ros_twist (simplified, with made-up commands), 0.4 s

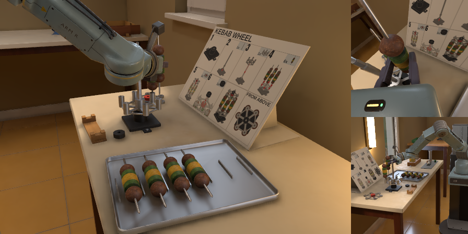R 437 -525 195, 65 -73 -23, -75 -66 1, 32. Base. Camera -280 -243 390, 83 -37 -42, -41 -91 1

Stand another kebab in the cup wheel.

twist: {linear: {x: 0.004, y: 0.004, z: -0.027}, angular: {x: 0.03, y: 0.00, z: 0.00}}
gripper: {position: 0.000}
cmd_vel: {linear: {x: 0.000, y: 0.000}, angular: {z: 0.000}}
